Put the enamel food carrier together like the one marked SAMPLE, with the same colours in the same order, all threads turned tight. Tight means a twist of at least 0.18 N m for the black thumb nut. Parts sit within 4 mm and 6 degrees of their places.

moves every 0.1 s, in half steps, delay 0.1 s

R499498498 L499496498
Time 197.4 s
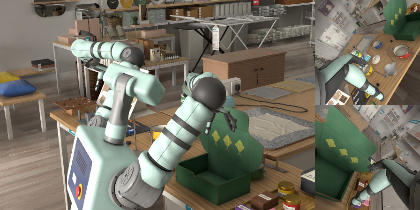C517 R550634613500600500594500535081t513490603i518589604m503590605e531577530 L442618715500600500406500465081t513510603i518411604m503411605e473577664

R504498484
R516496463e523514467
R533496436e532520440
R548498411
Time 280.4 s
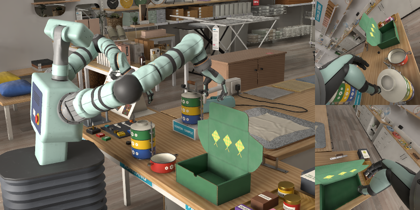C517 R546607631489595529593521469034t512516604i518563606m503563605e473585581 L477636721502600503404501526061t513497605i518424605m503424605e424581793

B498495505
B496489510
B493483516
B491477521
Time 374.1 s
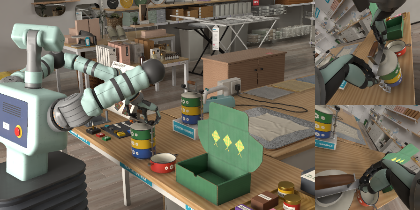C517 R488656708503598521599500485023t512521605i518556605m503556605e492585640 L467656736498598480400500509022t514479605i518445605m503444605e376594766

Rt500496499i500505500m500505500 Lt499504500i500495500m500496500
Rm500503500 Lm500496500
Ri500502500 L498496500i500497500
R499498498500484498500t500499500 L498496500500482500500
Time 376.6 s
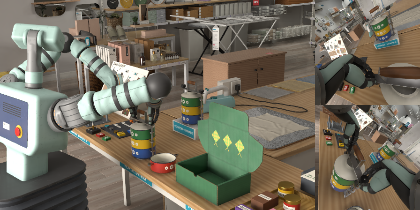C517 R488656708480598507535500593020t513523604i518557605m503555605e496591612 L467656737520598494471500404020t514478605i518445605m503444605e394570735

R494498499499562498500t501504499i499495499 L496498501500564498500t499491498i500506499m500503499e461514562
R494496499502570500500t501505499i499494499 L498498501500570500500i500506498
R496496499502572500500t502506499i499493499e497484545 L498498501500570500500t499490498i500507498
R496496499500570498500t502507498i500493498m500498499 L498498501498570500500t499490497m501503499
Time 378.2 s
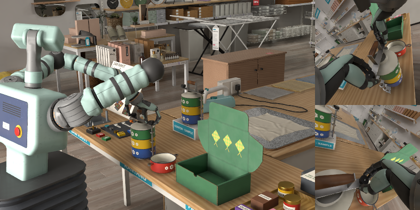C517 R488656708504598520599500483024t511521604i519558605m503556604e491584641 L467656737498598479400500509025t514480604i518443605m504442605e376595766

Rm500503500 Lt499502500i500497500m500498500
R499496498500492500500t501499500m500502501 L497496497500494500500
R498496500500464500500i499501500m500502501 L496496499500464500500m500499500
R498496500500436500500i499500500 L494498500502436500500t499500500e520400445
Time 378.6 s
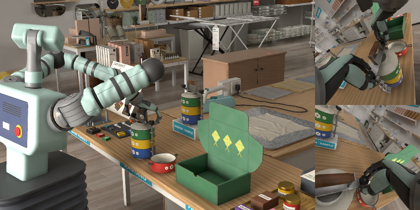C517 R488656708502598520599500490030t512518604i519561605m503560605e492584640 L467656737499598479400500503031t514482604i518439605m504439605e376594766

R499496496502424500500 L495496497502426500500
R501496496502422500500 L495494495500424500500e527446449
R502496499500418500500 L497496497500418500500
R501498504500406500500 L498498500500404500500
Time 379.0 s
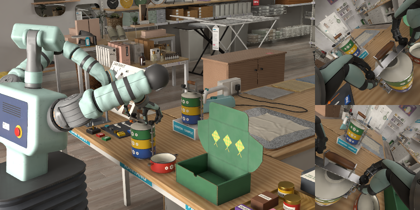C517 R488656707491598518589500546030t512518604i518561605m503560605e495587625 L467656736510598481414500449031t513483604i518439605m504439605e380575754

R499500504500398502500t501501500i500499500 L498498500502398500500t500499500i499501500
R500496500500406502500t501505499i500496499m500498499 L500496498502406500500t500495499i499503499m500501500
R501494502504426501500t500503500i500496500m500497500 L499496496502426500500t500497500i500503500m500503500
R501494504504462501500t500504500i500495500m500495500 L497498497502460500500t500496500i500505500m500505500
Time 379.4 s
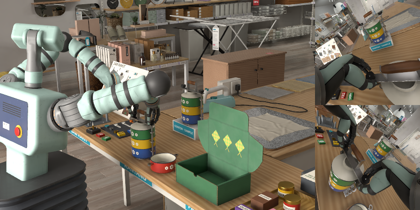C517 R488656708481598507538501593026t513520604i518559605m503560605e496590613 L467656737520598493468500405028t513480604i517441605m504439605e391570738

R497494503502490500500 Lt500497500
R493496502500498500500t500503500i500499500m500495500 Lt500496500i500505500m500505500
Rt501500500i500499500m501500500 Lt500501500i500504500m500505500
Rt501504499i500497499m500500499 Lt499500500i500502500m500502500
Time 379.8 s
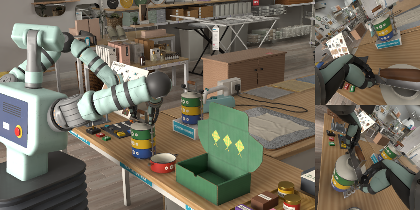C517 R488656708480598506528500596021t512521604i518556605m503555605e496591613 L467656737521598496478500402021t513478605i518445605m504444605e395570733

Rt502507498i500495498m500499499 Lt500496499i500502499m500500499
Ri500495499 Lt500490498i500504499m500501499
R496496499500506500500t501504499i500497499m500499500 L496498499500504500500t501488497i500505498m500502499
R496496499500522500500 L496498499500520500500m500503499
R496498499500540500500t501505499i500496499 L496496501500540500500i499506498m500505499
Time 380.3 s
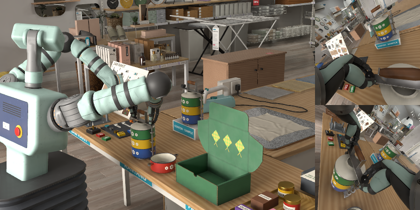C517 R488656708480598507532500595020t512523604i518556605m503555605e496590613 L468656737520598495475500403019t513476604i518447605m503444605e394570733

R494498499498556500500t501506499i499495499m500498500 L496496501500556500500t500491498
R494496499500566500500 L496496501500566500500t499491498e461516562
R496496499502570499500t501507499i499494499 L496498501498572500500t498491498
R497496497500572498500t502508498i500493498m500498499e497488551 L498498501498572500500
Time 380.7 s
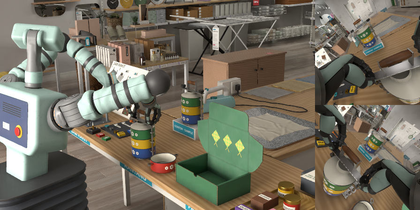C517 R488656708485598514569500572020t512523604i518555605m503554605e496589615 L467656737516598487436500423018t515476604i517446605m503445605e388571744

R494496499500572500500t502510498m500498499 L498498501500570500500
R494496499500570500500t502509498 L496498501500572500500
R496496499498570500500 L498498501498572500500
R496496499498568500500t502509498 L500498502499566498500
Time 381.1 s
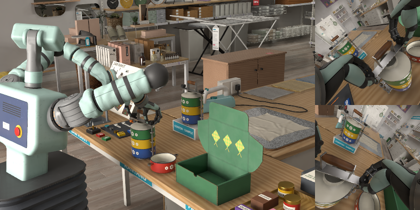C517 R488656708494598521597500526019t512523604i518555605m503554605e495586627 L467656736506598481405499468018t515476604i517446605m503445605e380578756

R496496499500556500500t502508498 L500496502499556498500
R498498500500542500500t501506499i499496499m500499500 L500496502499544498500t498494498i500504499m500502499
R500496500498526500500t500501500i500499500m500499500 L498498500500528500500t500498500i500501500m500501500
R499496498498512500500t500499500i500501500m500501500 L499498498500514500500t500501500i500499500m500499500
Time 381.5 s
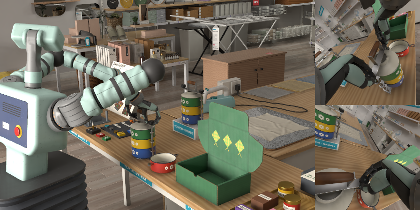C517 R488656708503598521599500487019t512522604i518555605m503554605e492584639 L467656737499598479400500506018t514476604i517447605m503445605e376591765

R499498498t501499500i500502500m500502500 Lt500501500i500498500m500498500
Rt501498500i500502500m500503500 Lt499502500i500498500m500497500
Rt501498500i500503500m500503500 Lt499502500i500497500m500497500
Rt501497500i500503500m500504500 Lt499505500i500496500m500495500
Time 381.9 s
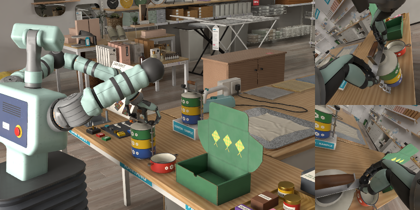C517 R488656708503598520599500484024t512520604i518557605m503556605e491584641 L467656737498598479400500510023t515479605i517444605m503443605e376594766

Rt500498500 Lt499504500i500496500
Rt500499500i500502500m500503500 Lt499503500i500496500
Ri500502500 Lt499501500
R499496498500482500500 L496496499500482500500t499500500
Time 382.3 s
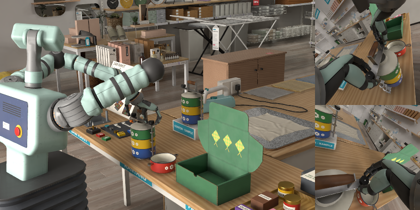C517 R488656708503598520599500484029t512518604i518560605m503560605e491584641 L467656737498598479400500510031t514483605i517440605m503439605e376594766

R498496500500452500500m500501500 L496498501500450500500t499500500
R497498497502430500500t501500500 L494496499500430500500e527396435
R499498496502424500500 L495496497500424500500e534416430
R501498496500424500500 L497496497500422500500e531460452
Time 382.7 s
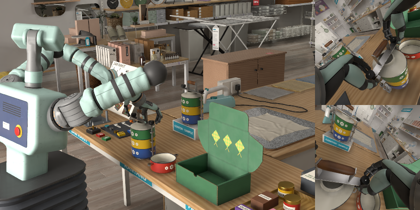C517 R488656708495598520597500523030t512518604i518561605m503561605e494585632 L467656737506598480404500471032t513483605i517439605m503438605e378580758

R502498500500414500500 L498498500500412500500
R501498504500400500500 L498498500500400500500t500499500m500501500
R500498502500400500500t500502500i499499500 L499498498502400500500t500497500e566476405
R500496500501412502500t500506499i499497500m500499500 L499496496502410500500t500493499i500503500m501502500
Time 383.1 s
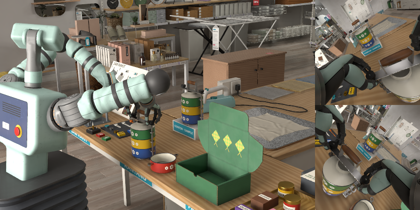C517 R488657708484598511560501580030t513518604i518561605m503561605e496589616 L467656737518598487445499416031t513482605i517439605m503439605e386571745

R501492502504440501500t500505500i500496500m500495500e499498496 L497496497502438500500t500495500i500505500m500505500
Rt500504500i500496500m500491500e499496504 L496496499501474502500t500495500i500509500m500505500
R495496505t500503500i500501500m500496500 Lt500502500i500504500m500505500
R495496503500500500500t500498500i500501500m500496500 Lt500502500i500504500m500505500
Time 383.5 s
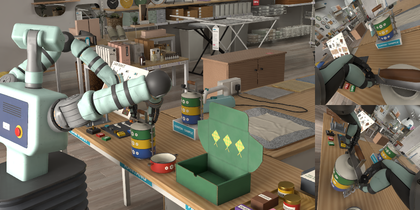C517 R488656708481598506528500596022t513522604i518558605m503555605e496589613 L467656737520598496479500402021t513478605i517445605m503443605e395569732

Rt500502500i500498500m500501500 Lt500497499i500500499m500501500
Rt501507498i500494499m500499499 Lt500492498i500502499m500500499
R496498499t501509498
Rt501507498 Li500503500m500501499
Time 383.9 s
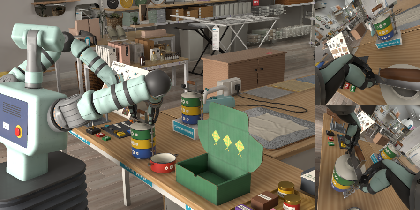C517 R488656708480598506528500596021t513522604i518556605m503555605e496589613 L467656737520598496479500402020t513478604i517446605m503445605e395569732

R496496501500510500500t500505499m501498500 L496498501500510500500t500493499i500504499m500502499
R496496499500528500500t500505499 L496498501500528500500
R497498497498546500500t500507499i500496499 L496498501498548500500
R495498497498562500500t501507499m500497499 L496498501499562498500t499492498i500505499
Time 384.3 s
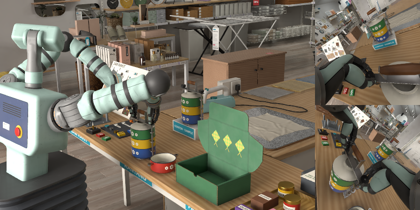C517 R488656708481598509542500591020t512523604i518556605m504555605e496589613 L467656737519598493465500406019t514477604i518446605m503445604e393569734

R496496499500570500500t501506499 L498498501500568498500t499491498m501503500
R496496499502570500500i499495499 L498498501500570500500i500506498
R496498499502570500500t502508498i499494499m500496499 L498498501500572500500m500503499e460526558
R496498499500572500500t502506498i499496499m500497499 L498498501498572500500
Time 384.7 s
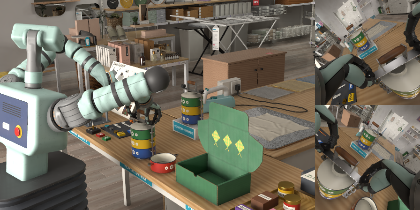C517 R488656708488598517582500558020t512523604i518556605m504555605e496587618 L467656737513598484423500436018t514477604i518446605m504445605e384573749

R496498499498572500500t502508498i499496499 L498498500498572500500
R496496499498570500500t501507498 L498498501500572500500
R496496499500562500500t501508498 L500498502500564498500
R498498500500552498500t501509498i500496499 L500498500499552498500
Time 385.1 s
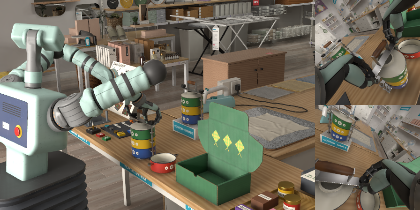C517 R488656708498598521600500508020t513522604i517555605m503554605e493584632 L467656737502598480401499485018t514477604i518446605m503445605e378581759

R498498500498536500500t501504500i500498500m500499500 L498498500498536500500t500496499i500503500m500501500
R499498498498520500500t501500500i500501500m500501500 L499498498498520500500t499500500i500499500m500499500
R499498498500508500500t501499500 L499498498498510500500t500501500
Rt501498500i500502500m500502500 Lt499502500i500498500m500498500
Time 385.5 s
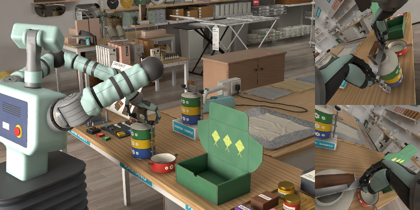C517 R488656708504598521599500484022t512521605i518556605m503555605e491583641 L467656737498598479400500508020t514478605i518445605m503445605e376593765

Rt500498500i500503500m500503500 Lt499502500i500498500m500497500
Rt500497500i500504500m500504500 Lt499503500i500497500m500496500
R499496498i500503500 Lt499504500
Rm500503500 Lt500503500
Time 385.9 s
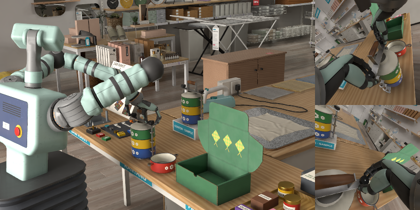C517 R488656708503598521599500484027t513519604i518560605m503558605e491583641 L467656737498598479400500509026t514480605i518443605m503441605e376594766

R498496500500494500500 L499496498500494500500t499502500i500498500m500499500
R498496500500468500500 L496498499502466500500m500499501
R499496498500438500500 L494498499502438500500i500498501
R500498494500426500500 L495494495500426500500
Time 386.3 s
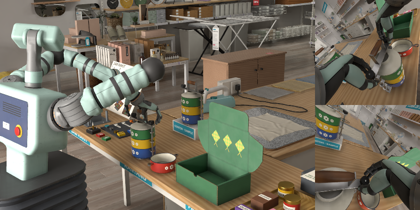C517 R488656709500598521600500501030t513518604i518560605m503561605e492583638 L467657738502598479400500491030t513482605i518441605m503440605e376589764

R500498494500424500500 L495494495500424500500e531442442
R500496498500420500500 L497496497502420500500m500499500
R501498504500406500500 L498498501502406500500
R500498502500396502500t500501500e502514443 L498498500502398499500t500498500i499502500m501501500
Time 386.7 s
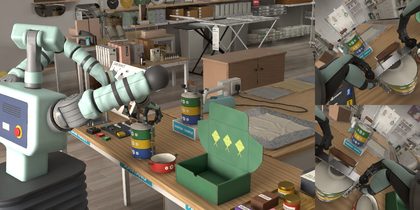C517 R488656708488598516581500559030t513518604i518560605m503561605e495587622 L467656737513598483423499436031t513483605i518439606m503439606e382573751

R500496500501406502500t500505500i500497500m500499500 L499496496502406499500
R501494502504424501500t500503500m500498500 L499496496502424500500t500496500i500505500m500504500
R499494504502458500500t500505500i500495500m500495500 L499498498502456500500t500495500i500507500m500506500
R497494505502488500500t500504500i501500500 Lt500495500i500507500m500506500
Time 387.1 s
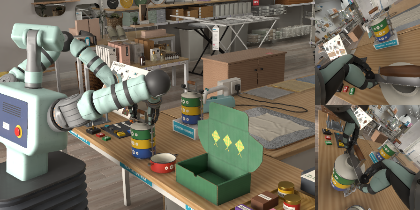C517 R488656708480598506530500595025t513521604i518559605m503559605e496589613 L467656737520598495476500403025t513480605i518443606m504441606e394569733

Rt500504500i500501500m500495500 Lt500495500m500506500
Rt500499500m500495500 Lt500497499i500503499m500501499
Rt501502499i500498500m500501500 Lt500493498i500505498m500501499
Rt501506498i500494499m500500499 L496498499t500489497i500508497m500503498
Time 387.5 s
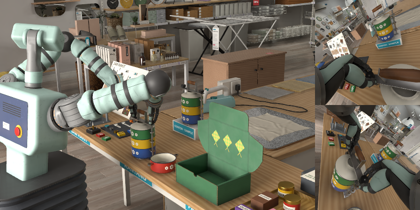C517 R488656708480598506528500596022t512522605i518559605m503555605e496589613 L467656737521598496479501402021t514478605i518446606m503444606e395569731

hold
R496496499500504500500t501505499i500497499 L494496499500504500500t499493498i499506498m500503499
R496496499500520500500 L494496500500520500500t499492498
R495498497498538500500 L496496501500538500500t499491498i499507498
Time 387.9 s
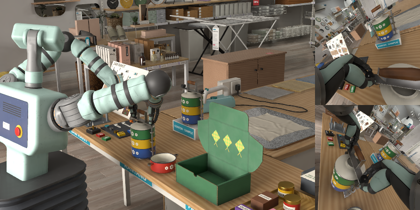C517 R488656708480598507532500595020t513524604i518557605m503555605e496589613 L467656737520598496475501403019t514477604i518447605m503444605e395569731

R495498497499554498500i499496499 L496496501500554500500t499492498i500506498
R494498499500564498500t501504499m500499500 L496498501498566500500t499491498i500507498
R496496499500570500500t501505499i499494499m500498500 L496498501498570500500t499490497i500508498m500503499
R496496499500572500500t501506499 L496496501500572500500
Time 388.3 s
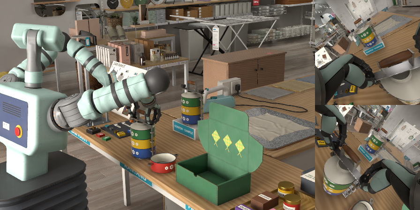C517 R488656708485598514568500573019t512525604i518557605m503555605e496588615 L467656737516598487437500422019t514477604i518447605m503445605e388570743

R496496499500572498500t501508499i500494499e493482560 L498496501500572500500
R496496499500570498500t502509498 L498498501500572500500
R496496499500570500500i500494498m500499499 L498498501500572500500
R496498501500568500500t502511497i499493498m500497499 L500496502498568500500
